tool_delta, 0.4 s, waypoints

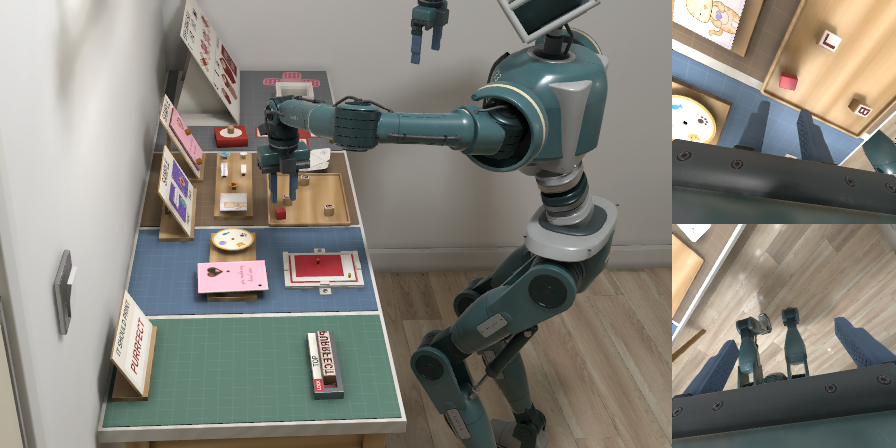R 255 766 2151, 0 100 0, 49 0 87, 110. L -80 993 1799, 1 100 -1, 94 0 33, 33. Base. Camera 1069, 2 51 86, 100 -4 0

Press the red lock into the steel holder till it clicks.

R500500500 L522503505501501499501 B500500500
